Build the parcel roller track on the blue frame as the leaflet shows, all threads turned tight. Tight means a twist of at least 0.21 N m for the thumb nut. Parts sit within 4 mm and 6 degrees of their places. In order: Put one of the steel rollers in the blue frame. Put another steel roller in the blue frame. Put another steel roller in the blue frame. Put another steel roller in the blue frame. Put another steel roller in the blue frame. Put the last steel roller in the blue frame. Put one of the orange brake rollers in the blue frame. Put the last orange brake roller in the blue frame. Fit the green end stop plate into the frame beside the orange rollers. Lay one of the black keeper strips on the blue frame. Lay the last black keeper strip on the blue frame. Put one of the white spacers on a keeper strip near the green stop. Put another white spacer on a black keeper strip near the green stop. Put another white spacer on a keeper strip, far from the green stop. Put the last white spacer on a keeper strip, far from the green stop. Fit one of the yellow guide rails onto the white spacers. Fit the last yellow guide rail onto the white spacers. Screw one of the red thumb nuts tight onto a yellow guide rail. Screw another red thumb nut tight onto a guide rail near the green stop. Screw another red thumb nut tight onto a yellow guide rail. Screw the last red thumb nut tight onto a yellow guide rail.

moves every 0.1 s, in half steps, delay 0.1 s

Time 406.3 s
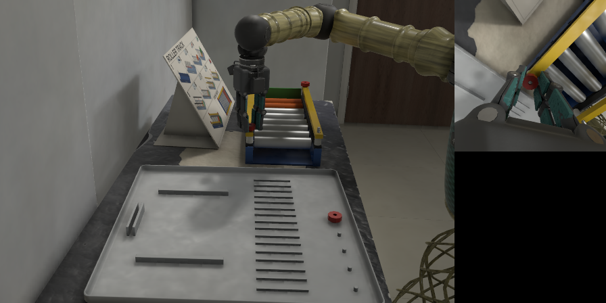C524 R516616552500600500593500537027e577568656

hold
hold
hold
R500492500
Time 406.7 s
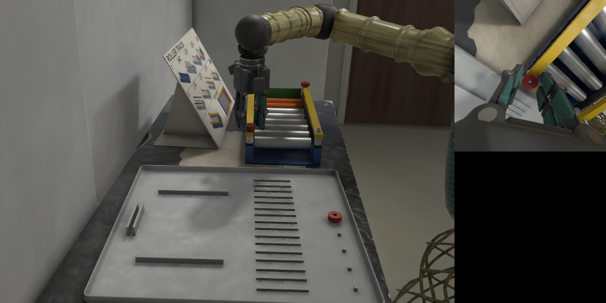C524 R516616552500600500594500535038e577568656

R501482498
R502462494500498500500e495488494
R508446486500494500500e491486491
R521450461500482500500e480482480
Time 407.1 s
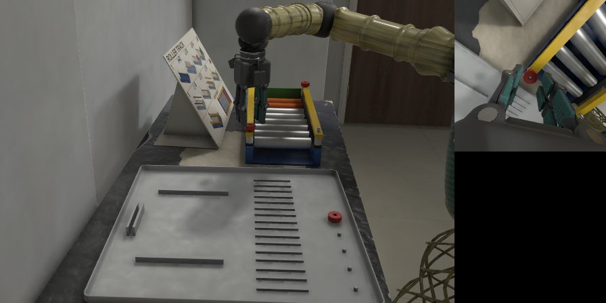C524 R516610551500600499593500536038e577566655

R535466434500472500500e466482468
R544484419501466498500e458486462
R547494415501462498500e455490457
R547498415500462500500e454492454
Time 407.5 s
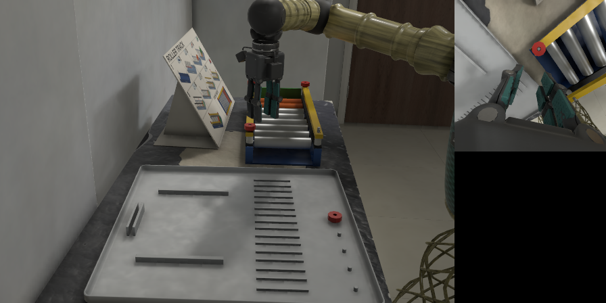C524 R525604537501600500583500556038e570563649

R547500415500464500500e452492448
R547500415500464500500e451492445
R545502414500462500500e450492439
R547500415498462499500e451496438
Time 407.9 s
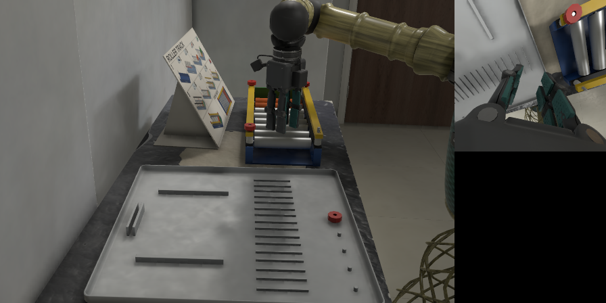C524 R535604519500600500564500577038e560560638

R547500415498462499500e452494430
R547504415500462500500e451496428
R547508415500464500500e452500423
R547514415498464499500e456500418
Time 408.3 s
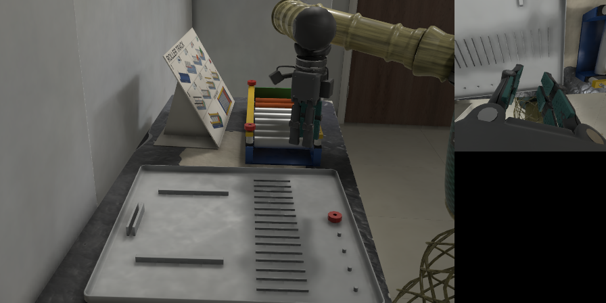C524 R546604500500600501539500592038e549559622

R546524417498464499500e457510417
R545540421500464500500e458522418
R540554428500468500500e463530421
R531566444498476499500e474534441
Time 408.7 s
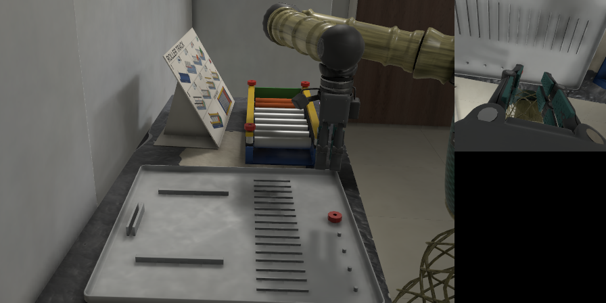C524 R556611483500600501513499599038e539561603

R519572464498484499500e483540465
R509564484e491540486
R504552495499498502500e496532495
R501532498e499518502
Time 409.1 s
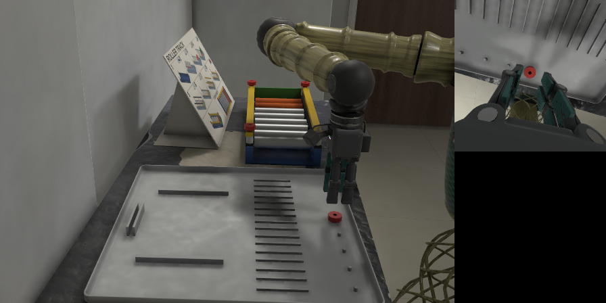C524 R560626476500600500503500600038e535569594

R500518500e500512500
hold
hold
hold
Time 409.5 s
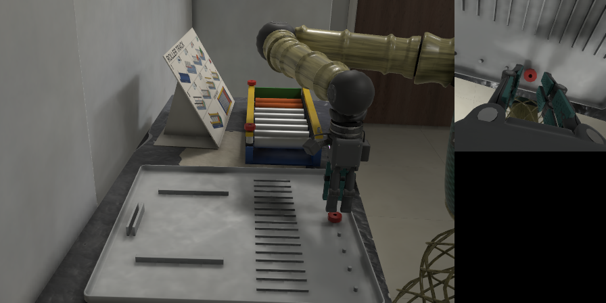C524 R560629476500600500503500600038e535572594

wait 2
R500506500500500500504
R500516500
R500530500
R501538498e498528499
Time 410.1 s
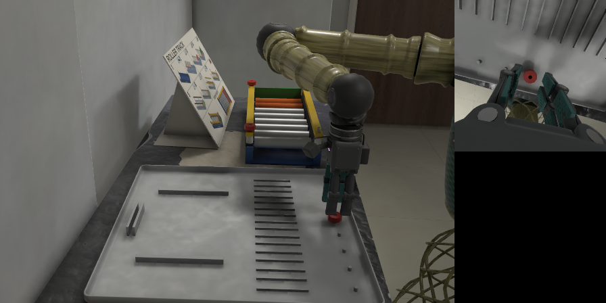C524 R560632476499600500503500600042e535573594

R501532498
R500520500
R502510501
hold
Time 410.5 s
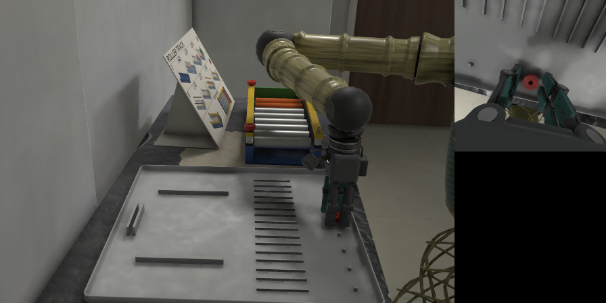C524 R560638476500600500503500600042e535577593

hold
hold
R500498500500500500460
R500500500500500500460
R500500500500500500463
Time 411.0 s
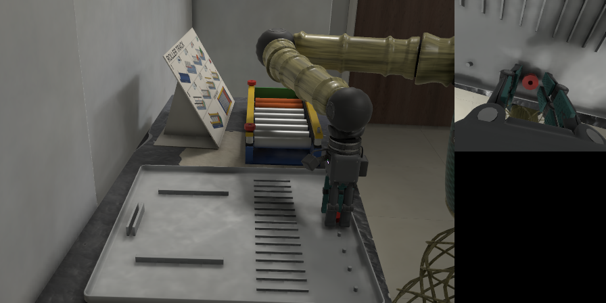C524 R560638476500600500503500600037e535577594

hold
R500496500
R501490498
R501472498
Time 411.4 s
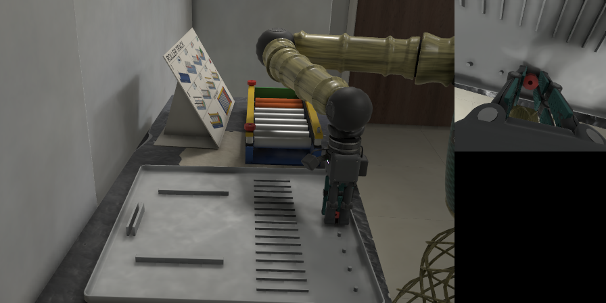C524 R560637476500600500503500600025e535577594

R500448500500498500500e501472498
R499426504500494500500e504460505
R500412510501490498500e506452509
R502402521501480498500e511450523
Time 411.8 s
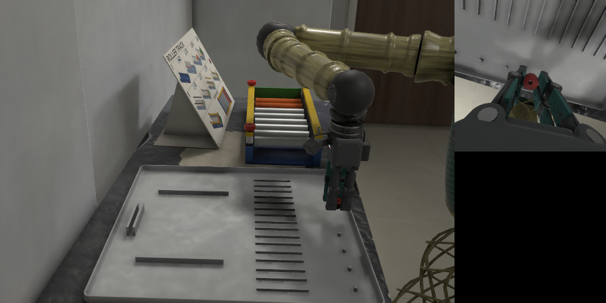C524 R560627476499600500501500600025e535570594

R503404537500464500500e519454536
R504416555500446500500e526464553
R505434571501430498500e530488571
R506456584503418500500e536504580
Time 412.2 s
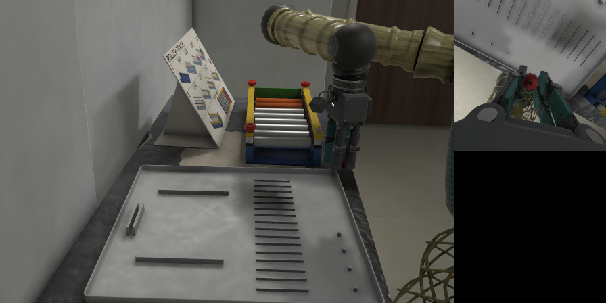C524 R560607484499600499475501597025e539561602

R506480591503412500500e541522587
R506492594503410500500e546534590
R507500589501412498500e549538585
R508502587501412498500e555534584
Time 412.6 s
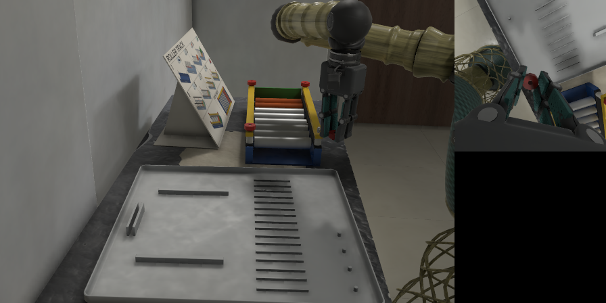C524 R561600503499600499422500562025e548565621

R507502589503414500500e559532582
R506502586503414500500e561532579
R505502585503416500500e565530574
R506502584501418498500e572524575
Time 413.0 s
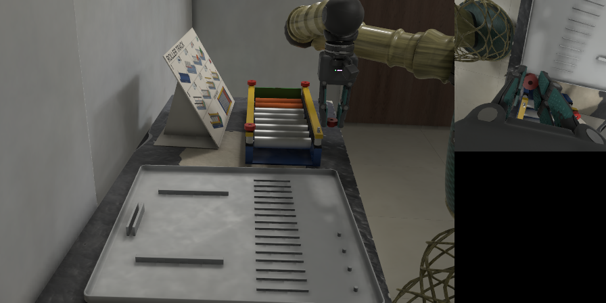C524 R562600523500600499400500501025e560572640

R507502582501420498500e574522571
R507504579502422501500e576514565
R505516565503434500500
R505522551501448498500
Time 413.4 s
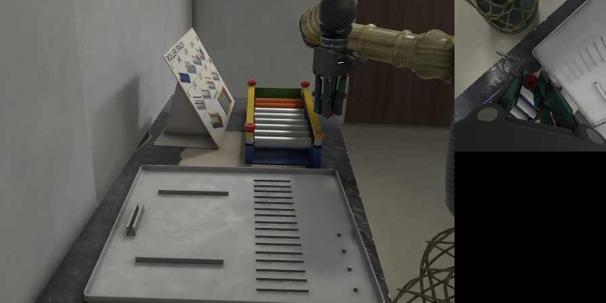C524 R563601541500600499418500443025e577577656

R502532531501466498500
R501534513500484500500
R500526503
R500514500
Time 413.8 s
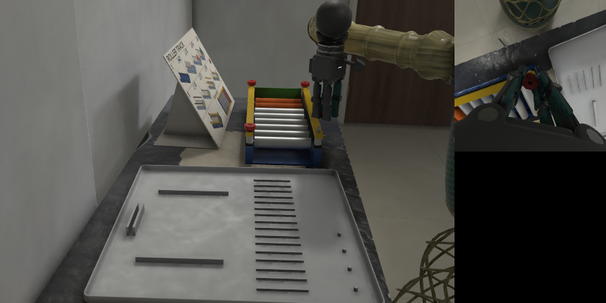C524 R564607548501600499436500423025e586580663

hold
hold
hold
hold
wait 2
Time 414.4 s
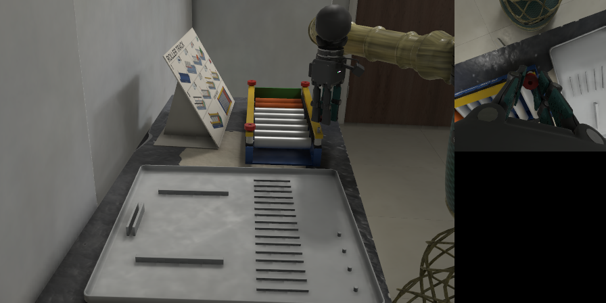C524 R564609549501600499436500423025e587580663

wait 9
R494506501
R489510505
R488514506e515464511
R489518505
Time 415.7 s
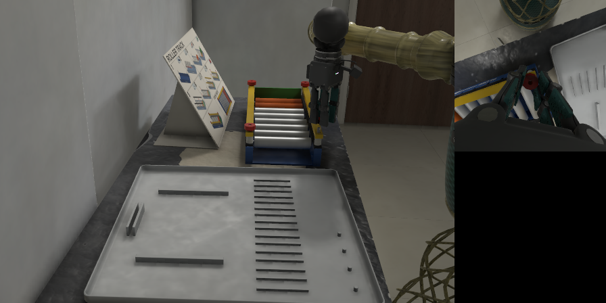C524 R562611549502600499436500423025e587581664

R493516503500500503500
R497518500
R497520500
R497524500
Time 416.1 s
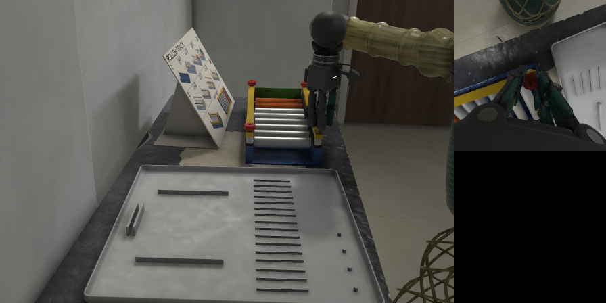C524 R561613550500600499436500423025e589577665

hold
hold
hold
R497510500
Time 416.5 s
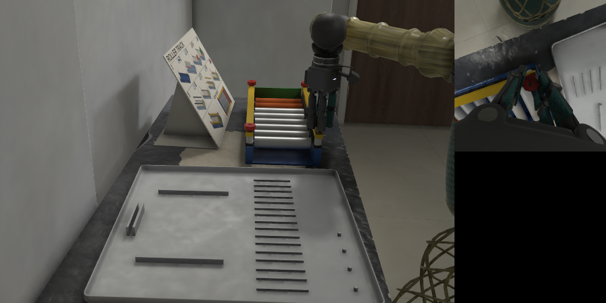C524 R561614550500600499436500423025e590577665

R497504500
R497494500
R498482499
R507476490
